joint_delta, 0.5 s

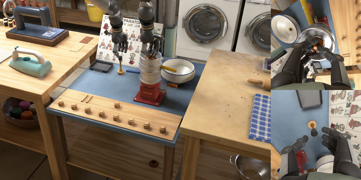R joints 82 25 -126 124 -58 -20 9, 268 -120 145, -14 1 -99, -99 9 14, 38, tips 0 -31 145, 23 25 147, 0 25 146, -23 25 146. L joints 101 25 -118 108 -70 9 -36, 442 133 271, -13 7 -99, 88 -45 -15, 9, tips 0 13 145, 23 -1 145, 0 -14 147, -23 -1 145. Torso joints 866. Base. Camera 1735 573 1010, -76 -31 -58, -37 93 -1

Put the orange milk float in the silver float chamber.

R500500500500500500500498t500503500i500501500m500501500r500501500 L498499499498501498500504t500502500i500498500m500498500r500498500 B500500500
